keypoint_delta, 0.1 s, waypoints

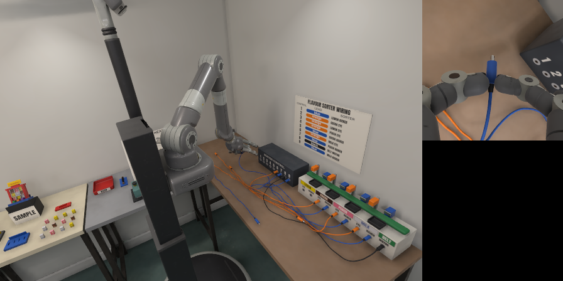R 106 766 1280, 39 81 44, 91 -26 -32, 5, tips 0 -16 158, 30 95 176, 0 12 160, -30 95 176. Base. Camera 882, -6 45 89, 99 14 0

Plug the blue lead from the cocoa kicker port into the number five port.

R506495464536499469523499465t500506496i500500500m500489494r500500500 B500500500
